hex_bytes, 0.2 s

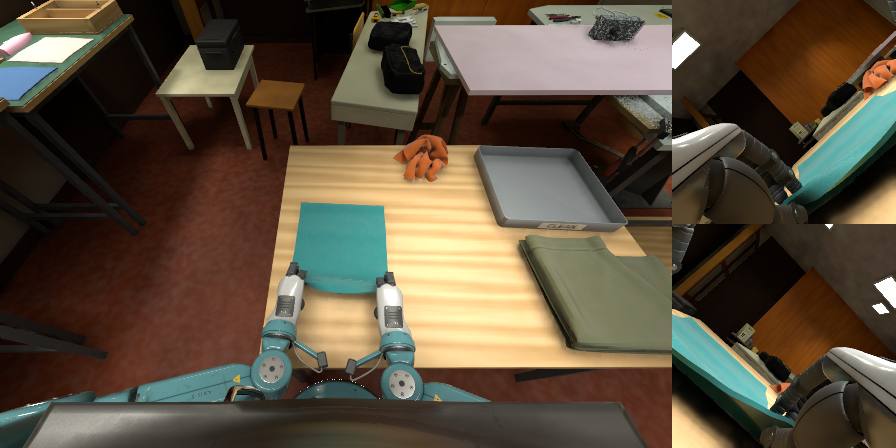R 106 597 234, 4 75 66, 4 -66 75, 8, tips 16 35 124, 21 58 126, 4 58 125. L -86 597 254, 3 75 66, -4 66 -75, 10, tips 16 -34 124, 24 -58 126, 5 -61 125. Base. Head 0 55. Camera 1352, 0 82 57, 100 0 0

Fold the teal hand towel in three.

7F97F37E68397FA7FF75D7FF7D17F980A8247F580D84C7E980280B7E97C88007FD7247F58317FB7F37AC7F27F07DF7FE800800800800800
